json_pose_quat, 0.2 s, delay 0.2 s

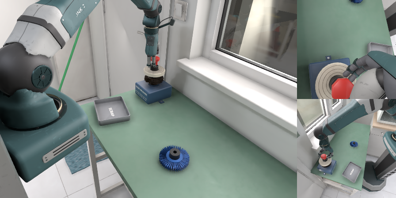R 698 105 211, 57 20 -80, -75 -27 -60, 57, tips 15 11 124, 21 83 125, 4 82 125. Camera -122 -455 625, 68 49 -55, 60 -80 3
{"arm": {"position": [0.698, 0.105, 0.211], "rotation": [0.259, -0.775, 0.546, -0.182], "gripper": 0.057, "thumb": [0.015, 0.011, 0.124], "index": [0.021, 0.083, 0.125], "middle": [0.004, 0.082, 0.125]}}

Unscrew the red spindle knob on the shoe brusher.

{"arm": {"position": [0.698, 0.106, 0.213], "rotation": [0.260, -0.778, 0.542, -0.181], "gripper": 0.032, "thumb": [0.015, 0.024, 0.124], "index": [0.021, 0.070, 0.125], "middle": [0.004, 0.069, 0.125]}}
